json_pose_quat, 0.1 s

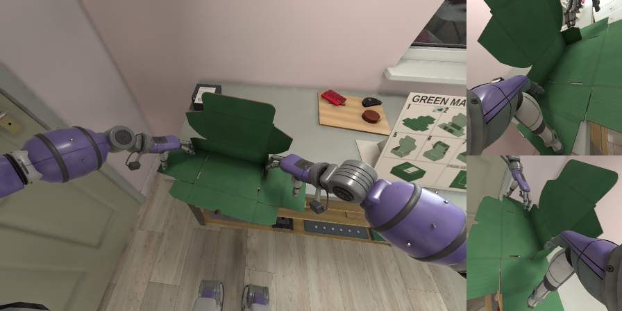R 390 -126 872, 10 7 -99, 74 66 12, 96, tips 15 -12 123, 24 105 124, 7 114 124, -10 40 66. L 467 249 820, 6 -9 -99, -63 77 -11, 96, tips 16 13 123, 24 -106 124, 6 -107 126, -10 -40 66. Base. Head 5 55. Camera 116 7 1382, 57 5 -82, 9 -100 0
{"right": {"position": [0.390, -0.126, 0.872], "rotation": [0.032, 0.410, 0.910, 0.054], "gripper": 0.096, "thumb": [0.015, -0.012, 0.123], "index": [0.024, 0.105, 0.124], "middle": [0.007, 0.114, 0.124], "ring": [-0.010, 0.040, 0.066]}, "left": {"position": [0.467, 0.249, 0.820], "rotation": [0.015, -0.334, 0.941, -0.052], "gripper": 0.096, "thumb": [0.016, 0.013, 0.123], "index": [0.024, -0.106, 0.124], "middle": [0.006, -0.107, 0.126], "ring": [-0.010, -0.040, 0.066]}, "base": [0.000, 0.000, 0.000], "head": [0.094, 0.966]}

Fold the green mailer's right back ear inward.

{"right": {"position": [0.388, -0.129, 0.860], "rotation": [0.017, 0.412, 0.910, 0.031], "gripper": 0.092, "middle": [0.006, 0.098, 0.127]}, "left": {"position": [0.487, 0.244, 0.818], "rotation": [0.012, -0.276, 0.960, -0.053], "thumb": [0.013, 0.011, 0.123]}, "head": [0.091, 0.965]}
